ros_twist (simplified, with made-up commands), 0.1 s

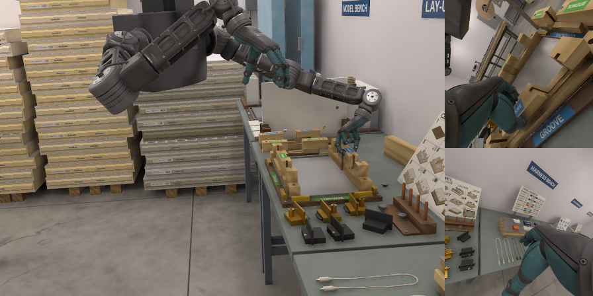R 581 -258 484, 0 0 -100, 100 0 0, 96, tips 15 -12 123, 21 106 124, 4 106 125, -13 107 122. L 551 385 105, 25 -32 -91, 78 62 0, 24, tips 16 -29 123, 23 -68 125, 5 -67 125, -11 -44 56. Base. Camera 1168 -1196 657, -59 75 -30, 80 60 -6

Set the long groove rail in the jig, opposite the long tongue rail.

right_twist: {linear: {x: 0.000, y: 0.000, z: 0.000}, angular: {x: 0.00, y: 0.00, z: 0.00}}
right_gripper: {position: 0.096}
right_thumb: {thumb_x: 0.000, thumb_y: 0.000, thumb_z: 0.000}
right_index: {index_x: 0.000, index_y: 0.000, index_z: 0.000}
right_middle: {middle_x: 0.000, middle_y: 0.000, middle_z: 0.000}
right_ring: {ring_x: 0.000, ring_y: 0.000, ring_z: 0.000}
left_twist: {linear: {x: 0.000, y: -0.003, z: -0.016}, angular: {x: 0.00, y: 0.00, z: 0.00}}
left_gripper: {position: 0.009}
left_thumb: {thumb_x: 0.000, thumb_y: 0.000, thumb_z: 0.000}
left_index: {index_x: 0.000, index_y: 0.000, index_z: 0.000}
left_middle: {middle_x: 0.000, middle_y: 0.000, middle_z: 0.000}
left_ring: {ring_x: 0.000, ring_y: 0.000, ring_z: 0.000}
cmd_vel: {linear: {x: 0.000, y: 0.000}, angular: {z: 0.00}}
